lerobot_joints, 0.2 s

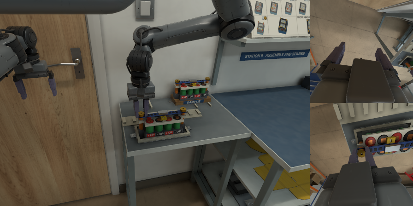R joints 35 51 -75 116 -75 -43 147, 275 -219 112, 1 0 -100, -4 -100 0, 25. L joints 1 -2 -13 106 -5 -107 18, 419 146 174, 0 0 -100, 0 -100 0, 94. Torso joints 583. Base. Camera -325 -77 507, 83 -27 -49, -30 -95 2
{"right_j1.pos": 34.6, "right_j2.pos": 50.7, "right_j3.pos": -75.2, "right_j4.pos": 116.2, "right_j5.pos": -74.8, "right_j6.pos": -42.8, "right_j7.pos": 147.0, "right_grip.pos": 26, "left_j1.pos": 0.6, "left_j2.pos": -1.6, "left_j3.pos": -12.9, "left_j4.pos": 106.0, "left_j5.pos": -4.8, "left_j6.pos": -106.9, "left_j7.pos": 17.5, "left_grip.pos": 100, "t1.pos": 582.7, "forward.pos": 0.0, "left.pos": 0.0, "turn_left.pos": 0.0}

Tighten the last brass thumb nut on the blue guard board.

{"right_j1.pos": 34.4, "right_j2.pos": 50.8, "right_j3.pos": -75.0, "right_j4.pos": 116.3, "right_j5.pos": -74.8, "right_j6.pos": -42.9, "right_j7.pos": 148.4, "right_grip.pos": 0, "left_j1.pos": 0.6, "left_j2.pos": -1.6, "left_j3.pos": -13.0, "left_j4.pos": 106.0, "left_j5.pos": -4.8, "left_j6.pos": -106.9, "left_j7.pos": 17.6, "left_grip.pos": 100, "t1.pos": 582.7, "forward.pos": -0.2, "left.pos": -0.2, "turn_left.pos": 0.0}
